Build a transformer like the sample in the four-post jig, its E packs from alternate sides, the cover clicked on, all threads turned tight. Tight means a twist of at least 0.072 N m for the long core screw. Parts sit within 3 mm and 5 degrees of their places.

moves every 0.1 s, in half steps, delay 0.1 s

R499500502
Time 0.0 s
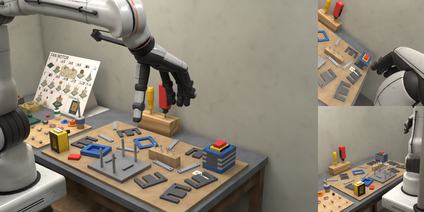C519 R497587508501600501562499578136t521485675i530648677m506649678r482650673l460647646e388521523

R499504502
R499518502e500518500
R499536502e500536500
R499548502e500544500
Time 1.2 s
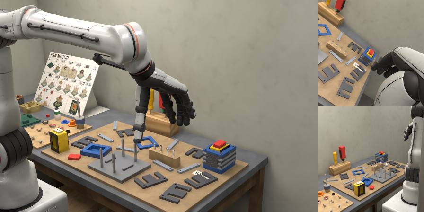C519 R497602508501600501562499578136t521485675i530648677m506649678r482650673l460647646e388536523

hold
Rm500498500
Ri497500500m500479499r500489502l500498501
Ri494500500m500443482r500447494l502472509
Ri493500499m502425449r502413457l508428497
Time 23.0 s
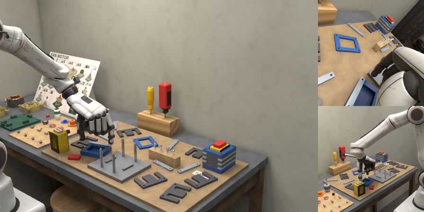C519 R435655609501600501593499462070t521504677i521628678m509562605r486557593l470555584e375539531

hold
hold
R501500498
R502508497
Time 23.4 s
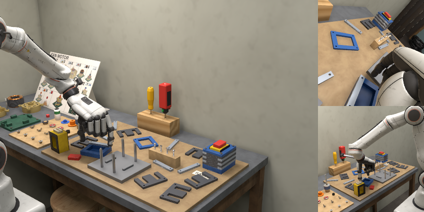C519 R435656608501600500591499460070t521504677i521628678m509562605r486557593l470555584e376539533

R502526494502502501500
R500536493
R501530496
R501514498
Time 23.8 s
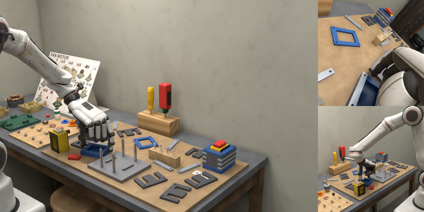C519 R435663608500600500591500459070t521504677i521628678m509562605r486557593l470555584e377540536

hold
hold
Rt500501500i500499500
Rt500504500i500495500
Rt500504500
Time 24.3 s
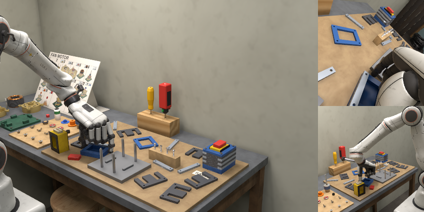C519 R435663608500600500591500459067t521505677i521626678m509562605r486557593l470555584e377540536

Rt500504500i500495500
Rt500504500i500495500
Rt500504500i500501500
Rt500502500i500497500
Rt500507500i500492500m500500497r500500497l501501498
Rt501511500i501486500m500499495r500500496l501501496
Rt501512500r500500496
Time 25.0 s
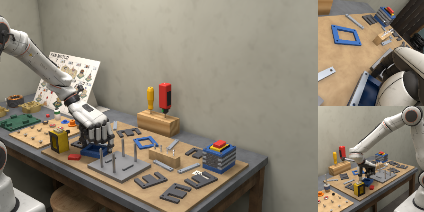C519 R435663608500600500591500459061t521510677i521623678m509562604r486557592l470556583e377540536

Rt501513500i501486500m500500495r500500496l501501496
Rm500500495r500500496l501501497
Rm500500496r500501496l501501497
Rt501514500i501485500m500500496r499501496l500501497
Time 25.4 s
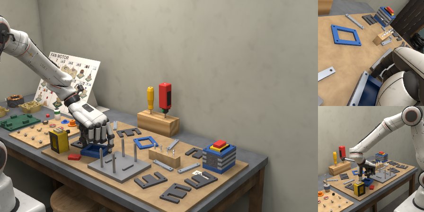C519 R435663608500600500591500459060t521510677i522622678m509561596r486557586l470557578e377540536

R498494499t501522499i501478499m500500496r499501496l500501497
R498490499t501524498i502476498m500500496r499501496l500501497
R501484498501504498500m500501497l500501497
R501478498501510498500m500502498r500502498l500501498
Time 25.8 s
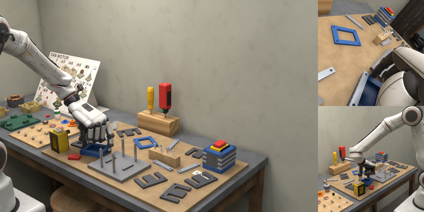C519 R435662608501600500591500458060t521510677i522621678m509561591r486558581l469559574e377540536

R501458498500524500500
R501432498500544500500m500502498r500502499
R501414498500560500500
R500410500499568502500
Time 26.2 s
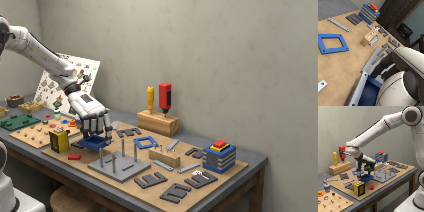C519 R435652608501600501578500438056t521513677i522617678m509564590r486560580l469559573e377540536

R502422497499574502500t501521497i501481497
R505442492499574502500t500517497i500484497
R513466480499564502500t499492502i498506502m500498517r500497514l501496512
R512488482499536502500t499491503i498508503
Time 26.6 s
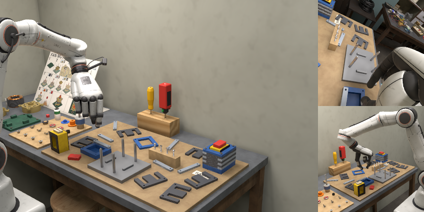C519 R436636606501600501532500405012t522542674i523589675m509563593r486559583l469558576e383544544

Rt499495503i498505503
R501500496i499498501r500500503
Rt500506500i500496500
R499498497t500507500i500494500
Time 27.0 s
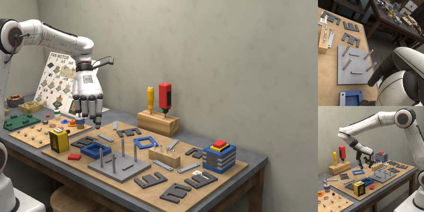C519 R437636605500600500527500404021t521537677i521596678m509562606r486557594l470555584e384544544

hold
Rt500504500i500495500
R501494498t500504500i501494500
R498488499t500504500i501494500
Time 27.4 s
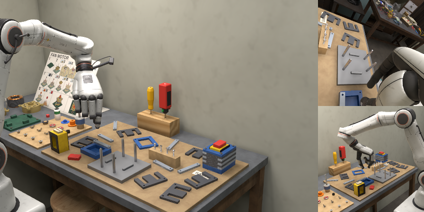C519 R437636605500600500527500404011t522544677i522589678m509562606r486557594l470555584e384544545

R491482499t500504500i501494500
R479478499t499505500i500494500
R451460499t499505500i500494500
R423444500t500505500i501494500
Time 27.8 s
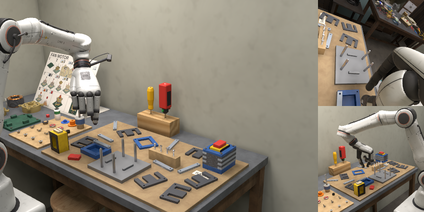C519 R432630605500600500527500404000t521550677i523580679m509562606r486557594l470555584e381543542

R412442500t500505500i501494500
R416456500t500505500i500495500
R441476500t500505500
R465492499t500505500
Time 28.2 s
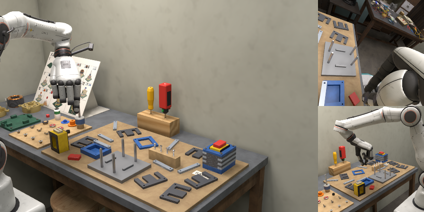C519 R416621606501600501527500404000t521555677i523575679m509562606r486557594l470555584e377541538

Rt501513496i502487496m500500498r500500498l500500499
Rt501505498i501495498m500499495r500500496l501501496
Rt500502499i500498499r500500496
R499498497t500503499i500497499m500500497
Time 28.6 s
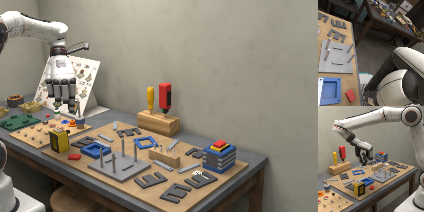C519 R414621606500600500527500404000t521557677i523574678m509562602r486557590l470556581e375541538

R499500497501500498500t500504499i501496499m500500497r500501498l500500498
R506506499502498497500r500501497
R513518502503492492500t501503499i501496499m500500498
R528542504508480481500t500493500i499507501m500500501r499500500l500500501
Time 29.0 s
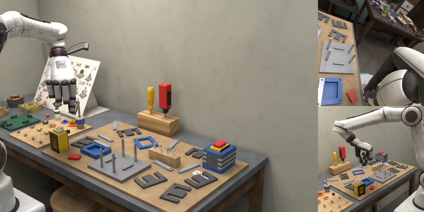C519 R414622606502600501528500404000t521557677i524574679m509562599r486558588l470556579e375540537

R542564508513468473500t500473501i498527502m500500504r500500503l500500502
R553574511519462467500t500462500i498540500m500500507r500501504l500499505
R557574511521460464500t500468499i499532498m500500503r500500503l501499504
R557574508525460466500i499518498m500500503r500500503
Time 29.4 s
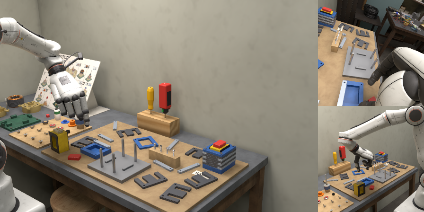C519 R427638609524596516553501415044t521521677i522611679m509562604r486559591l470555584e373539532

R558580509525460469500r500499502
R549572506524466475500t500499500
R528544501517478485500i500500499r500499501
R513520499509490494500
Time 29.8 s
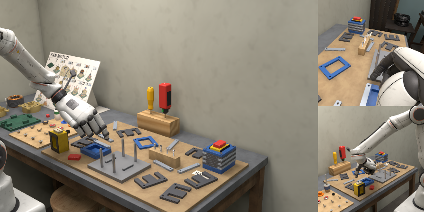C519 R438652612534586537571502430052t521516676i521617678m509562606r486557593l470555584e372538528

R506504499504496498500
R501500498
hold
hold
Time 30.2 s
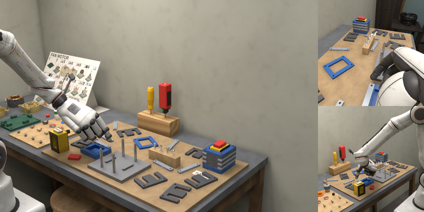C519 R438653613534585539573502431052t521516676i521617677m509562606r486557594l470555584e372538527

R501518498
R501534498498502499500
R501534498
R500518500
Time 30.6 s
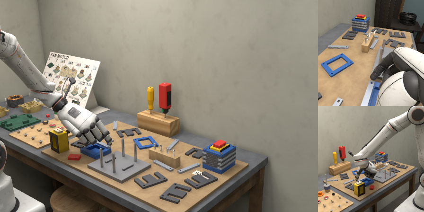C519 R438658613535586538572501431052t521516676i521617677m509562606r486557594l470555584e373539532

R499506497
hold
Rt500503500i500497501
Rt500505500i500494500
Rt500505500i500495500
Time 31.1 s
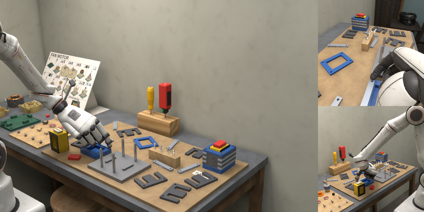C519 R438659613535585538572501431051t522517676i521616678m509562606r486557594l470555584e373539532

R501502498t500505500i500495500
Ri500495500
Rt499504500
Rt499504500i499500500
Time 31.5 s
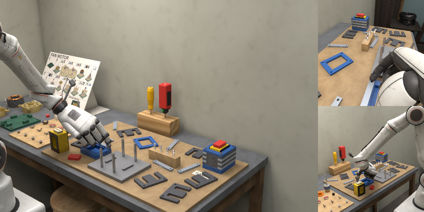C519 R438659612535585538572501431045t522521677i522612678m509562606r486557594l470555584e373539532

Ri500496500m500500499
Rt500510499i501489499m500500496r500501496l500501497
Rt500517498i501483498m500499495r500500496l501500496
Rt500518498i501482498m500500495r500500496l501501496
Rm500500495r500500496l501501496
Rm500500495r500500496
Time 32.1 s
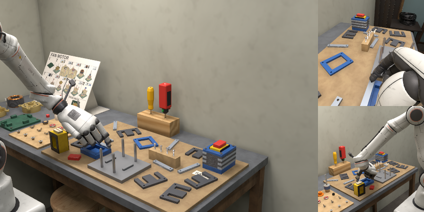C519 R438659613535585538572501431044t522521677i522612678m509561601r486557590l470556581e373539532

Rm500500496r500501496l500501497
Rm500500496r499501496l500501497
Rm500500496r499501496l500501497
R501498498m500500496r499501496l500501497
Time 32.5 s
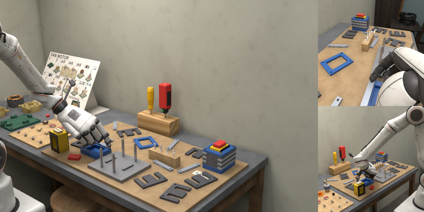C519 R438659612535585538572501431044t522521677i522612678m509561595r486558585l470558576e373539532

R501494498
R502488497500498500500m500502498r500502498l500501498
R503486492
R504486491499496502500
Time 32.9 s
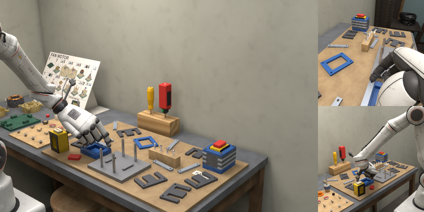C519 R438658612535586538573501431044t522521677i521611678m509562591r486559581l469559573e373539531

R504488491m500501499r499502499
hold
R502496497498500499500
R501498498
